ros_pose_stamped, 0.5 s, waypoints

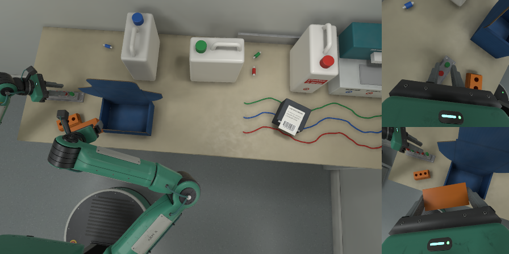R 556 -115 1082, 43 24 -87, 50 -86 1, 99. L 741 118 918, 28 -51 -82, -86 -51 2, 29. Base. Camera 454 -518 1883, 20 4 -98, 13 -99 -2
right_pose: {position: {x: 0.5564, y: -0.1147, z: 1.0816}, orientation: {x: -0.933, y: -0.253, z: -0.246, w: 0.062}}
right_gripper: {position: 0.0994}
left_pose: {position: {x: 0.7415, y: 0.1179, z: 0.9176}, orientation: {x: 0.828, y: -0.472, z: 0.259, w: 0.158}}
left_gripper: {position: 0.0288}
base: {forward: 0.0000, left: 0.0000, turn_left: 0.000}

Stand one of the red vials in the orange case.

right_pose: {position: {x: 0.5568, y: -0.1148, z: 1.0816}, orientation: {x: -0.933, y: -0.253, z: -0.246, w: 0.062}}
right_gripper: {position: 0.0850}
left_pose: {position: {x: 0.7407, y: 0.1310, z: 0.8775}, orientation: {x: 0.825, y: -0.476, z: 0.262, w: 0.156}}
base: {forward: 0.0000, left: 0.0002, turn_left: 0.000}
